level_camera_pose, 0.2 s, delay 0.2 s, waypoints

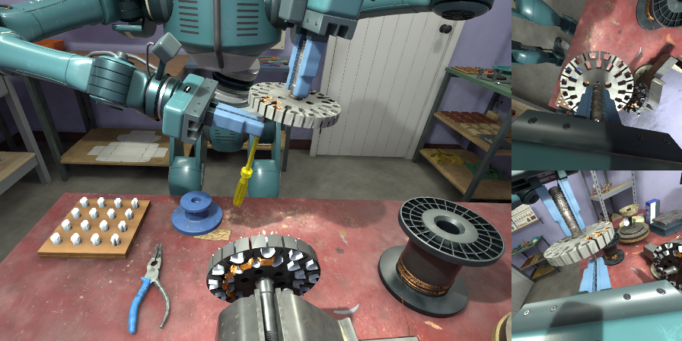R 7 171 395, 97 24 -8, -11 15 -98, 3. L 65 112 409, -14 99 1, 31 5 -95, 17. Base. Camera 432, 2 53 85, 100 -4 0
R502543349597524492489515402003 L516528352486599501531505405017 B500500500

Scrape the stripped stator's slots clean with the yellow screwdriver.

R503543348597522492489515402000 L516527353486599501531505405000 B499501500
